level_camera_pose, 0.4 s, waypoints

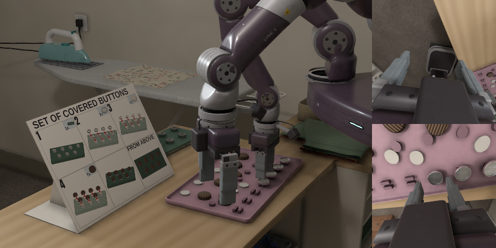R 224 669 1519, 1 100 0, 48 0 88, 47. L 58 464 985, 0 100 0, -32 0 95, 94. Base. Camera 1503, 0 33 94, 100 0 0
R556667630501600500548500588047 L514616496500600500468500595094 B500500500

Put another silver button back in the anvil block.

R556674631
